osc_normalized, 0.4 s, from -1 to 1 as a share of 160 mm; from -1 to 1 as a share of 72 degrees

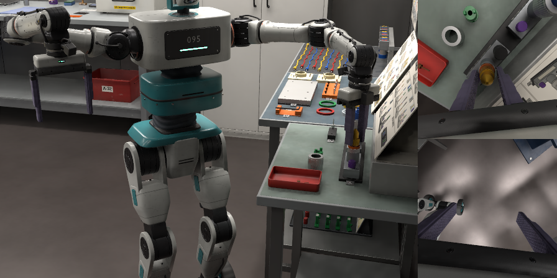R 341 -487 246, 0 0 -100, 0 -100 0, 128. L 608 321 112, 1 0 -100, -10 99 0, 39. Base. Camera 1883 -815 771, -83 42 -37, 45 89 -1

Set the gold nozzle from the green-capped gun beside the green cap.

[0.000, 0.000, 0.000, 0.000, 0.000, 0.000, -1.00, 0.000, -0.001, -0.002, 0.000, -0.001, -0.005, 1.00, 0.000, 0.000, 0.000]
